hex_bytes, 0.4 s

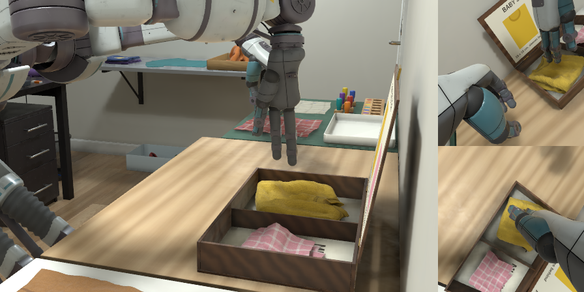R 102 252 983, -17 67 -72, 26 74 62, 35, tips 73 128 91, 38 178 119, 6 189 126. L 121 264 1286, 0 100 0, -85 0 53, 28, tips 22 -34 153, 30 -82 154, 5 -82 154. Base. Camera 438, 0 27 96, 100 0 0

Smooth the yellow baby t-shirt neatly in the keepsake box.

8BF98B7127FA8107E2B45800800800800800800800800800800800800800800800C45800800800800800800800800800800800800
